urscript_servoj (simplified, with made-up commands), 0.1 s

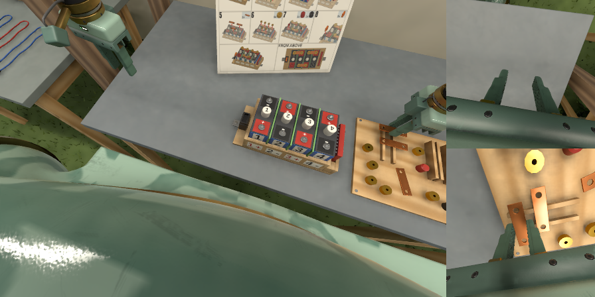R joints 49 42 -33 79 97 -125 -30, 526 -386 35, 1 0 -100, -100 1 -1, 21. L joints 91 80 -80 124 129 -115 74, 373 368 174, 0 0 -100, 13 99 0, 42. Torso joints 345. Base. Head 19 68. Camera 118 18 498, 36 12 -92, 32 -95 0
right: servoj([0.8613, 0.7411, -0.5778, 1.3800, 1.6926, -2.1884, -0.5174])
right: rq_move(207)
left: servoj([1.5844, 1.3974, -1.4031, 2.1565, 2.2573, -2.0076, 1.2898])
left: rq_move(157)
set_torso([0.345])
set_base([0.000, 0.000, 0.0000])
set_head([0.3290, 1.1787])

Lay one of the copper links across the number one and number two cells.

right: servoj([0.9290, 0.7699, -0.6245, 1.4529, 1.8278, -2.2936, -0.3731])
right: rq_move(255)
left: servoj([1.5840, 1.3979, -1.4031, 2.1562, 2.2567, -2.0068, 1.2887])
set_base([0.000, 0.000, -0.0002])
